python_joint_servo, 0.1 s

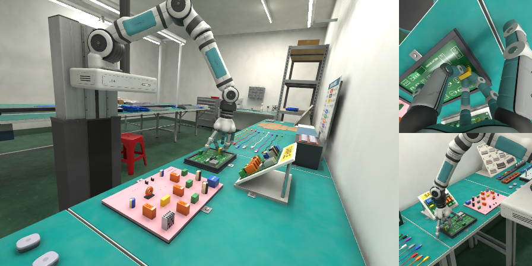R joints -27 56 93 0 34 26, 551 245 27, -4 -3 -100, 100 1 -4, 9, tips 0 -13 147, 98 -32 140, 7 10 146, -7 10 146, -98 -32 140. Torso joints 781. Base. Camera 850 -523 275, -47 86 -22, 86 50 9
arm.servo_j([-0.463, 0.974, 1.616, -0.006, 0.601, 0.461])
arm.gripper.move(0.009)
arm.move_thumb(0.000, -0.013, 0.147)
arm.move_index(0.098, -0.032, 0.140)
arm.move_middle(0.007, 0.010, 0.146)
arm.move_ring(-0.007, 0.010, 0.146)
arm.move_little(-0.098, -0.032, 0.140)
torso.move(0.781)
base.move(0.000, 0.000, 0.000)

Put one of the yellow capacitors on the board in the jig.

arm.servo_j([-0.461, 0.981, 1.612, -0.006, 0.597, 0.460])
arm.gripper.move(0.000)
arm.move_thumb(0.000, -0.009, 0.145)
arm.move_middle(0.007, 0.007, 0.145)
arm.move_ring(-0.004, 0.006, 0.144)
